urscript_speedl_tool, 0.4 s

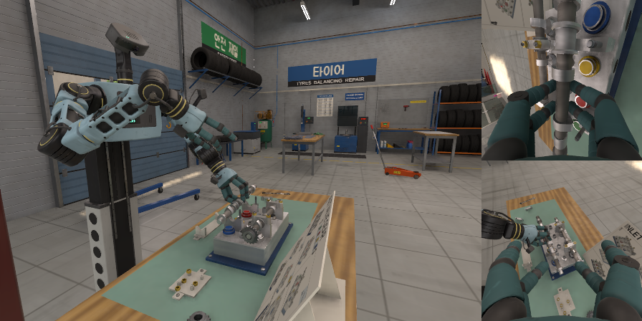R -76 63 705, 57 63 53, 69 0 -73, 112, tips 19 -66 131, 19 66 131, -19 29 131, -19 -29 131. L 1 301 886, 60 76 -26, -69 65 30, 12, tips 18 15 132, 19 -13 131, -19 -13 130, -19 14 130. Base. Camera 463, 0 17 99, 100 1 0

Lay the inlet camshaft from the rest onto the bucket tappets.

speedl(in_tool([0.000, 0.000, 0.000, 0.00, 0.00, 0.00]), a=5) # right
rq_move(1) # right
set_thumb([0.000, 0.000, 0.000]) # right
set_index([0.000, 0.000, 0.000]) # right
set_middle([0.000, 0.000, 0.000]) # right
set_ring([0.000, 0.000, 0.000]) # right
speedl(in_tool([-0.002, 0.035, 0.041, 0.00, 0.00, -0.02]), a=5) # left
rq_move(255) # left
set_thumb([0.000, 0.000, 0.000]) # left
set_index([0.000, 0.000, 0.000]) # left
set_middle([0.000, 0.000, 0.000]) # left
set_ring([0.000, 0.000, 0.000]) # left
set_base([0.000, 0.000, 0.000])
